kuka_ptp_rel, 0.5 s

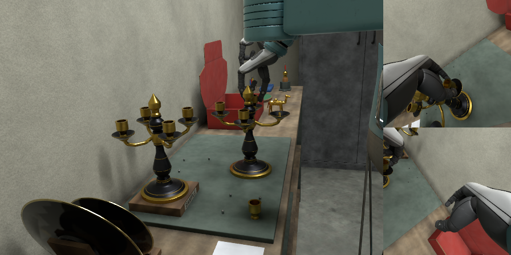R joints 126 75 -114 121 80 -57 31, 470 -303 263, 0 0 -100, 95 32 0, 28, tips 15 17 124, 15 76 125, 6 44 74. L joints 97 -6 -94 96 55 -100 110, 437 -95 201, 0 0 -100, -98 -18 0, 11, tips 16 -28 124, 15 -66 125, 7 -43 74. Torso joints 317. Camera 288 810 408, 34 -89 -30, -94 -33 -8

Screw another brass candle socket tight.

R: PTP_REL {A1 0.08, A2 0.16, A3 0.05, A4 -0.01, A5 0.14, A6 -0.05, A7 -0.20}
L: PTP_REL {A1 0.86, A2 15.99, A3 -0.83, A4 6.36, A5 7.78, A6 37.72, A7 -55.81}
L: GRIP(0.0)
L: SET_thumb({thumb_x -0.7, thumb_y -7.3, thumb_z -1.9})
L: SET_index({index_x 1.4, index_y 6.5, index_z -2.2})
L: SET_middle({middle_x 0.1, middle_y -0.1, middle_z -5.0})
